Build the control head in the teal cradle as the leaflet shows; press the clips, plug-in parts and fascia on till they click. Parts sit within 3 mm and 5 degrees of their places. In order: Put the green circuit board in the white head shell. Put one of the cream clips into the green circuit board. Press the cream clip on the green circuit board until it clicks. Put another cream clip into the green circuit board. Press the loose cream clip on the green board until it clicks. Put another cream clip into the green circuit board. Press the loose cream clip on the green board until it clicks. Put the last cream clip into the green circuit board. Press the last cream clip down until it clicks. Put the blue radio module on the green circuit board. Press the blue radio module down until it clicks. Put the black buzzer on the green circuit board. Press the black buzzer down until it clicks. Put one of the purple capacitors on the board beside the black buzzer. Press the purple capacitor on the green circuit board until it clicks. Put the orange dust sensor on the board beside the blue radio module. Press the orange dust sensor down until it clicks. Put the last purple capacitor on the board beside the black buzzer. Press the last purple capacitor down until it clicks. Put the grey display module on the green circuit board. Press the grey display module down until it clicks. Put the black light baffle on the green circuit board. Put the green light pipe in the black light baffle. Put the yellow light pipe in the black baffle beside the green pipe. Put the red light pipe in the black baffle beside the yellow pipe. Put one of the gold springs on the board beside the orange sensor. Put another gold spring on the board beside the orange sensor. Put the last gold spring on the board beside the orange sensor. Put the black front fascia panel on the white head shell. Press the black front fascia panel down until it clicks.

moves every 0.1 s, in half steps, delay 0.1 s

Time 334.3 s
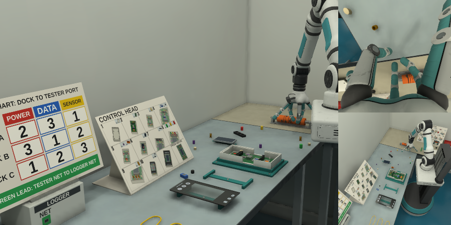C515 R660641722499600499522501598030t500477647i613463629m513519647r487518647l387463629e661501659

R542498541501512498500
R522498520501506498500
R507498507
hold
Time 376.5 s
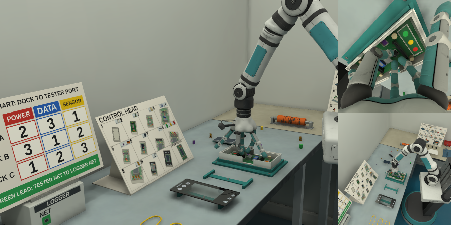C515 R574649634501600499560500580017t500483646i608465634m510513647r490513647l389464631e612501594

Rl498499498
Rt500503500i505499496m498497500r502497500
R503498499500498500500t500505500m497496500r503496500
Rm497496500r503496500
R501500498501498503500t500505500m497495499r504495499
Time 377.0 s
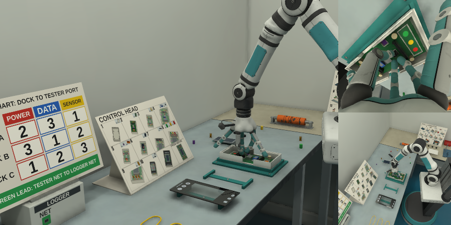C515 R574649634501600499560500580010t500487646i612464630m508510647r492510647l388463630e612501594

R501500498501496503500t500505500m497495499r504495499
R503500499502496501500t500505500m496496500r504495500
R502504501t500505500m495495502r505495502
R500510500t500501499
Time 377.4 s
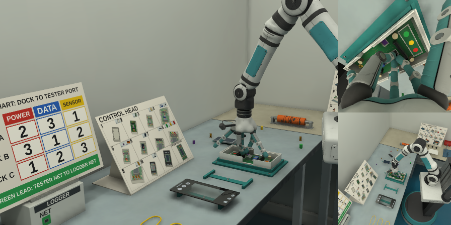C515 R574650634500600500558500581001t500493647i613463629m507507649r494507649l387463630e612501594

R501514498t500503498i498501502m496497496r504496496l501500501
R502520497t500504498i497501503m496497495r505496496l502501502
R502522497m496498496l503501503
Ri497501502r505497498
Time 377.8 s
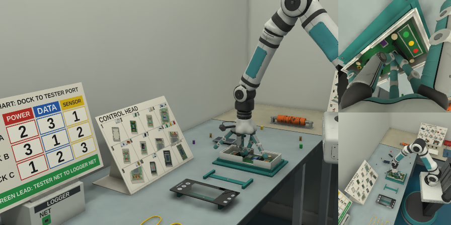C515 R574651634500600501558500581000t500494646i611464631m507506648r494505649l389464631e611502595

hold
Ri499500501l501500501
Ri497501502
R501506498t500501499i498501502m496498498r504498498
R501484498500500500500t500494500i501500499m500504498r500504498l499500499
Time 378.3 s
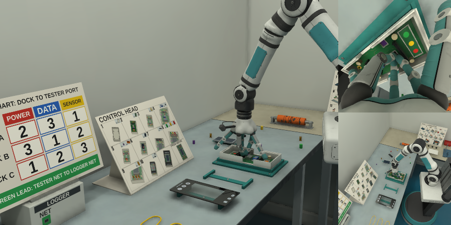C515 R574651634500600500558500581000t500494646i607465634m507506648r494505649l391464633e612502595

R504468505t500486501i505498495m505510499r494512500l497499497
R513462514500496500500t500484501i506498495m508514501r493513499l496499496
R524470531500492500500t500490500m505509499r494510498l496499496
R540484554500488500500m503505499
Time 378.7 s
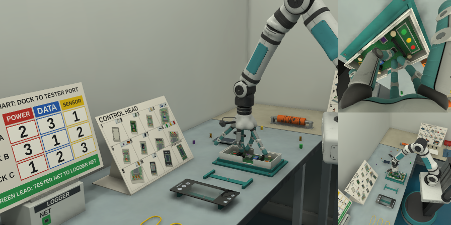C515 R575645636500600500556499583023t500480647i612464630m512516648r489515648l391464632e616499593

R554496576500484500500r499502499
R565500593500480500500
R569504601500480500500
R572512600500480500500
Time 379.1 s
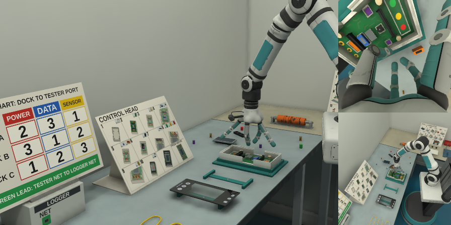C515 R587644654500600500545500589028t500478646i613463629m513518646r487518646l391465632e622502603

R566520591500480500500
R555528579501482498500
R541528557501488498500
R525520534503492499500
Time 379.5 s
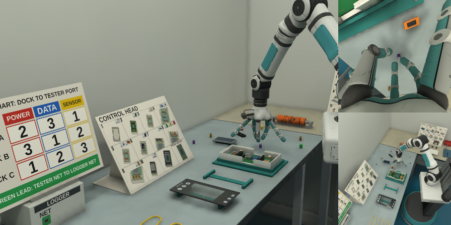C515 R600649673500600499532501595028t500478646i613464629m513518646r487518646l391465632e626509614

R511510515
hold
R501498498500500500500
hold
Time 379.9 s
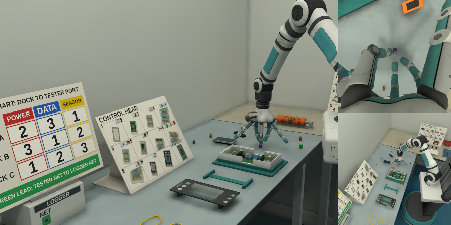C515 R602651676500600500530500595028t500478646i613464629m513518646r487518646l391465632e627511616

hold
R498504496t500503500m498498500r502497500
R493512495t500505500m497497500r503496500
R495518497t500505500m497496500
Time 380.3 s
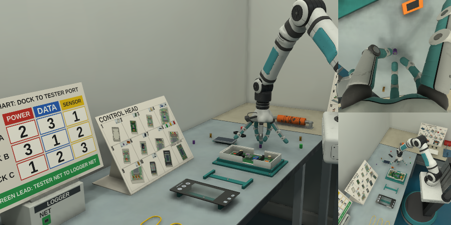C515 R602653676500600500530500595024t500481647i613464629m512517646r489516647l391465632e626512616

R499520497t500505500m497496500r503496500
R501514498t500505500m497496500r503496500
R501506498t500505500m497496500r503496500
Rt500505500m497496500r503495500
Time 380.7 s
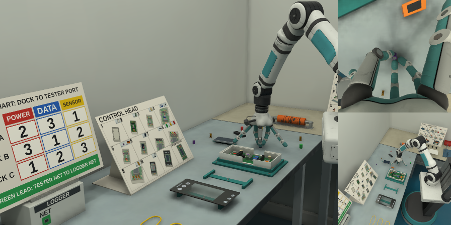C515 R601656676500600500530500595013t500487647i613464629m509512647r492512647l391465632e625514618

Rt500505500m497496500r503495500
Rt500501499m499499499r501499499
Rt500502498i499500501m499498498r502498498l498499498
Ri497501502l499499499
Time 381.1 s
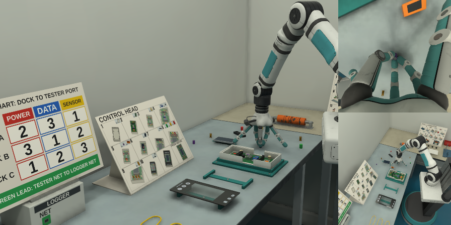C515 R601656676500600500530500595010t500488647i613464629m508511647r492510647l391465632e625514618

Ri497501503
Ri497501502l500500499
Ri496501503
hold
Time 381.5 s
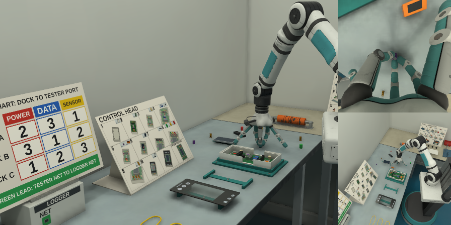C515 R601656676500600500530500595010t500488647i608465633m508511646r493510647l393465634e625514618

hold
R501498496
Ri499500501l497499497
R501496498
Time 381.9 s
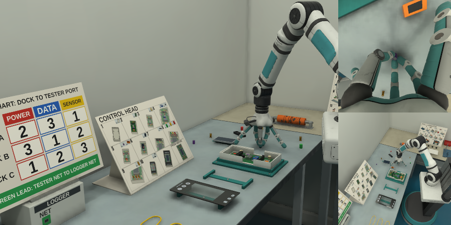C515 R601656676500600500530500595010t500488647i607465634m508511646r493510647l395466636e625513618

hold
R501494498
R502488497
R497470491500492500500
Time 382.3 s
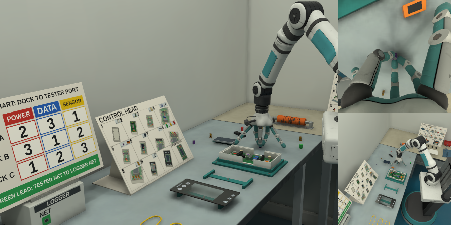C515 R601655675500600500530500595010t500488647i606465635m508511646r493510647l396466637e626513617

R491450482501480498500
R481440468502462497500
R472442452505442496500
R464456439503430495500
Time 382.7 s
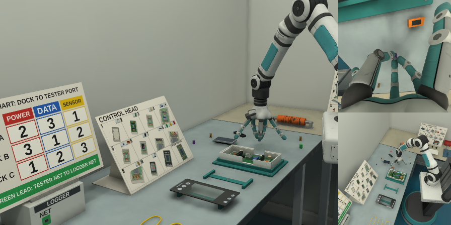C515 R597644669502600502502498600010t500488647i606465635m508511646r493510647l396466637e625504608

R460474431503424492500
R457488429503422492500
R456496426503420492500
R458500430501422491500
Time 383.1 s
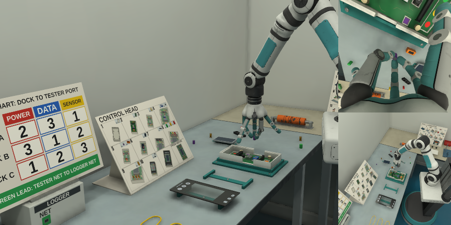C515 R588641654505600507445497583010t500488647i606465635m508511646r493510647l396466637e621499598

R460500434501424488500m498499500
R465504445501434491500
R476512457499452494500
R487522474498470496500
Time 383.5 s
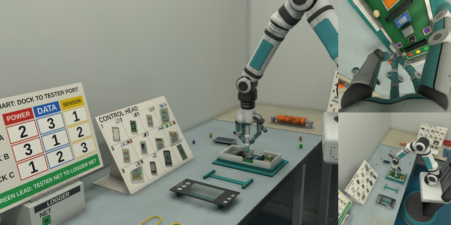C515 R580642642508599511412502548010t500488647i606465635m508511647r493510647l396466637e617498592

R495532489499486497500
R499530497500496500500
R503520499
R503510499
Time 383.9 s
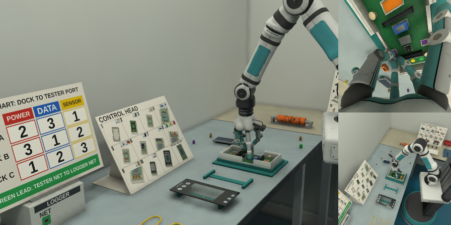C515 R579648641508599511409503541010t500488647i606465635m508511647r493511647l396466637e613501594

hold
hold
hold
R503498502
R503500502
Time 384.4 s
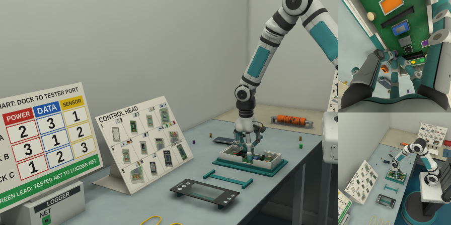C515 R579649641508599511409503542010t500488647i606465635m508511647r493511647l396466637e613501594

R503502502
R502504501
R502504501
R503504499m498498498r501497498
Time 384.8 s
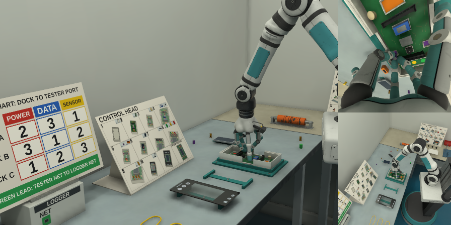C515 R579650641508599511409503542010t500488647i606465635m508511647r493511647l396466637e612502595

R503504499
R503504499
hold
hold
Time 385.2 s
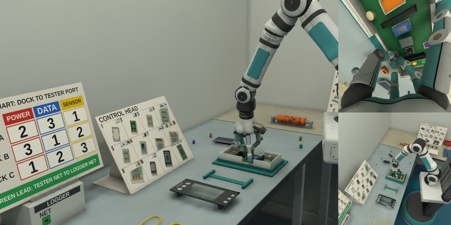C515 R580651641508599511409503542009t500488647i606465635m508511646r493510646l396466637e612502596

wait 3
R502500501
hold
hold
Rr500499500
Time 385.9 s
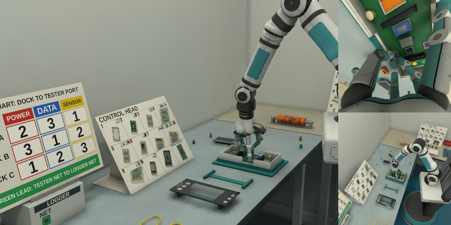C515 R580651641508599511409503542009t500488647i606465635m508511646r493510646l396466637e612502596

hold
Rt500502499m499499500l496499497
Rt500501500m500499500l499500499
R501502498t500499500m500500499r500500499l501500500
Rm500501500r499501500l501500501
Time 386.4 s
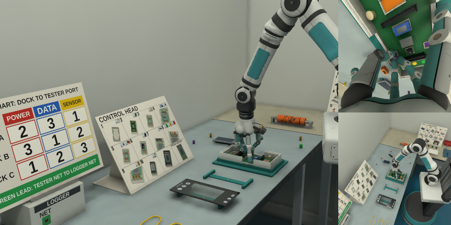C515 R580651641508599511409503542010t500487647i606465635m508511647r493510647l396466636e612502596

Rt500499500m501502500l503501502
Rt500499500r499502500
Rt500498500m501502500r498502500l502501502
R500498500
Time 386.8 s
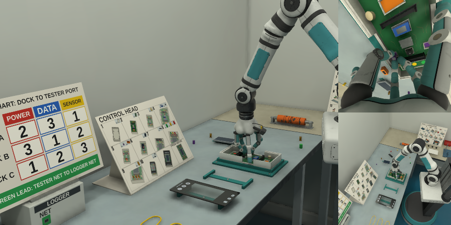C515 R580651641508599511409503542013t500485647i606465635m509512646r492512646l398467638e612502596

R500496500
Rl498499499
R501496498
R501488498
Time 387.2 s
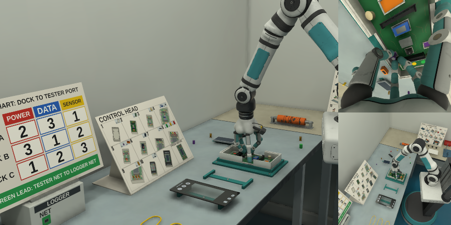C515 R579651641508599511409503542015t500484647i606465635m509513646r491512646l397466638e612502596

R501480498i501500499l497499498
R503484499i504499497l494498495
Ri505499496l492498493
Ri505499496
